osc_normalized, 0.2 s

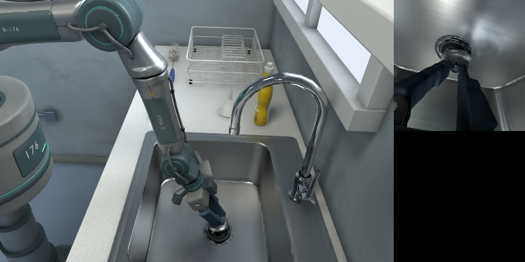R 684 -27 791, 51 -1 -86, 4 100 1, 19. Camera 632 -647 1554, -3 81 -59, 100 5 2

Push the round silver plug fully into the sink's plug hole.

[0.014, -0.043, -0.102, -0.009, -0.008, -0.011, 1.00]
